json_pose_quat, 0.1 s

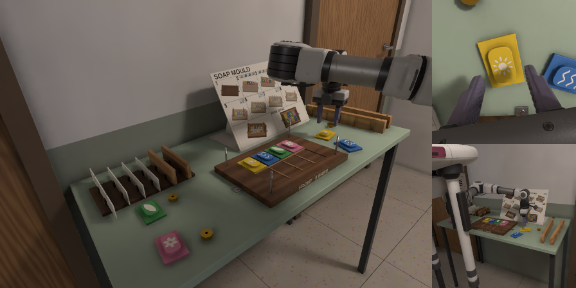R 656 -229 63, 0 -1 -100, -99 -17 0, 50. Base. Camera 169 652 445, 73 -53 -44, -61 -79 -7
{"arm": {"position": [0.656, -0.229, 0.063], "rotation": [0.003, 0.765, -0.644, 0.002], "gripper": 0.050}, "base": [0.000, 0.000, 0.000]}

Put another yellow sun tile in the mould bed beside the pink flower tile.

{"arm": {"position": [0.657, -0.231, 0.044], "rotation": [0.005, 0.770, -0.639, 0.002]}}
